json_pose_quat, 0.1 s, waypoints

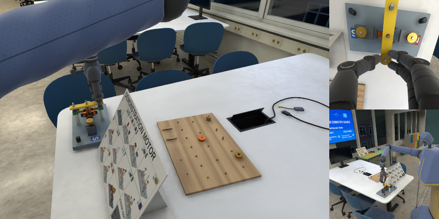R 695 -24 147, 0 0 -100, 61 79 0, 15, tips 0 -19 176, 15 17 177, -15 20 177. Base. Camera 123 -710 650, 71 42 -56, 51 -86 -1
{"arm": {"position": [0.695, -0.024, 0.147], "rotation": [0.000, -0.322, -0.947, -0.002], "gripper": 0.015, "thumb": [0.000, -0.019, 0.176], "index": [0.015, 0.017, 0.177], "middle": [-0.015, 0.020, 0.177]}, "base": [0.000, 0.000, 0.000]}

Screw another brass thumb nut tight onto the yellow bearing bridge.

{"arm": {"position": [0.694, -0.023, 0.148], "rotation": [0.000, -0.580, -0.815, -0.003], "gripper": 0.001, "thumb": [0.000, -0.020, 0.176], "middle": [-0.015, 0.020, 0.178]}, "base": [0.000, 0.000, 0.001]}
